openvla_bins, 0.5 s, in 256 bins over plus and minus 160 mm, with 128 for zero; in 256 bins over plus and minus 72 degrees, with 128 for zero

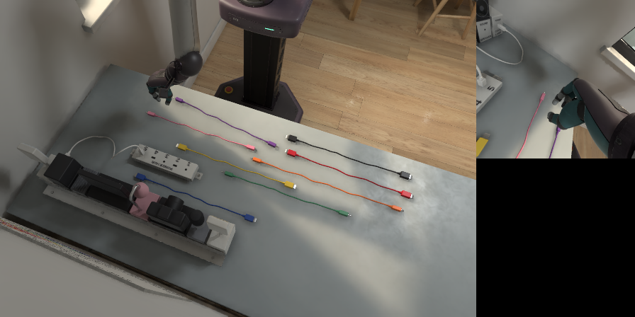R -252 -195 1103, -3 49 87, -91 -38 18, 8, tips 15 31 125, 16 64 125, 6 44 74, -10 40 66, -21 39 59. Base. Camera 1797, -1 -43 -90

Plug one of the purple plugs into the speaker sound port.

138 112 144 116 143 206 20 128 128 128 128 128 128 128 128 128 128 128 128 128 128 128 128 128 128
